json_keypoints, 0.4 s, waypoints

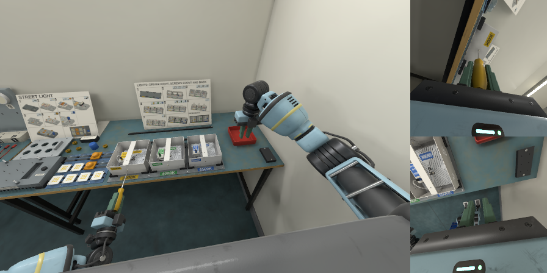R 557 -259 219, 0 1 -100, 0 -100 -1, 20. L 426 324 44, 100 -1 0, 0 23 97, 25. Base. Head -8 42. Camera 111 -12 638, 74 -10 -67, -14 -99 0
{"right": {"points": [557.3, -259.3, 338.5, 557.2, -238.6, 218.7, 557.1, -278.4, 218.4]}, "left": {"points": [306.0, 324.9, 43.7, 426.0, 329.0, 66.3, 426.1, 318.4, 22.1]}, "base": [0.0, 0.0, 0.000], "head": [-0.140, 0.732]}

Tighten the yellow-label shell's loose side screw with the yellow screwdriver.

{"right": {"points": [558.0, -259.3, 338.1, 557.8, -238.7, 218.2, 557.7, -278.4, 218.0]}, "left": {"points": [311.1, 325.1, 43.9, 431.0, 317.1, 51.7, 431.2, 330.9, 36.6]}, "base": [0.1, 0.0, 0.000], "head": [-0.141, 0.730]}
